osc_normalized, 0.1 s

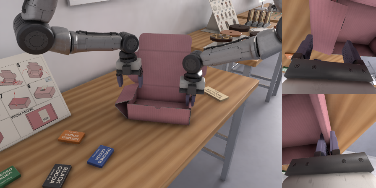R 55 -117 867, -2 2 -100, -47 -88 -1, 9. L 181 99 928, -3 -5 -100, -47 -88 5, 75. Base. Camera -633 305 1351, 83 -25 -49, -30 -95 -1

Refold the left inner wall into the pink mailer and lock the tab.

[0.000, 0.000, 0.000, 0.000, 0.000, 0.000, 1.00, 0.020, 0.040, -0.020, -0.069, 0.042, -0.001, -1.00, 0.000, 0.000, 0.000]
